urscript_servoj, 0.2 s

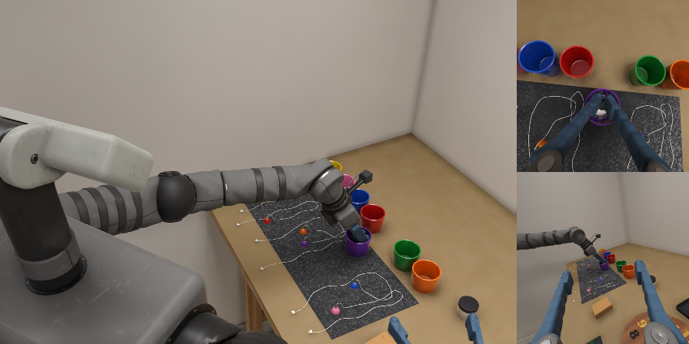R joints -38 31 40 123 134 -55 128, 401 -391 208, 83 56 -7, 56 -83 -6, 124. L joints 70 -12 -78 35 -136 65 -10, 710 -158 46, 36 -31 -88, -64 -76 0, 4. Camera -207 -417 966, 68 41 -61, 49 -87 -4
servoj([-0.6582, 0.5486, 0.6998, 2.1507, 2.3377, -0.9520, 2.2376]) # right
rq_move(0) # right
servoj([1.2171, -0.2044, -1.3540, 0.6185, -2.3732, 1.1275, -0.1723]) # left
rq_move(247) # left

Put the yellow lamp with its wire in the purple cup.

servoj([1.2296, -0.1789, -1.3614, 0.6741, -2.3811, 1.1554, -0.1504]) # left
rq_move(241) # left
